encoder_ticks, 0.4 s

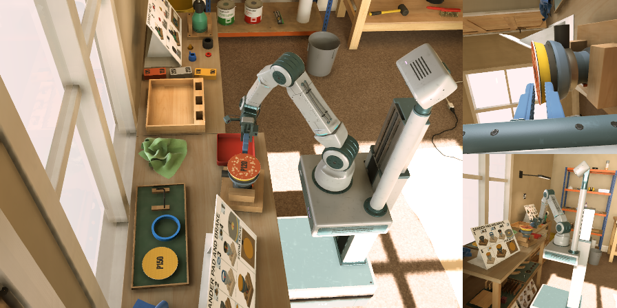R joints 34 38 -11 120 58 100 -74, 411 -78 173, 16 98 -14, -2 -14 -99, 14. Torso joints 480. Base. Camera 578 1077 1530, -6 -64 -77, -100 7 2
2431,2477,1919,3408,2711,3190,1203,14,480,0,0,2048

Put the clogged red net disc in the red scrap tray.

2422,2457,1925,3423,2721,3184,1213,14,480,0,0,2048
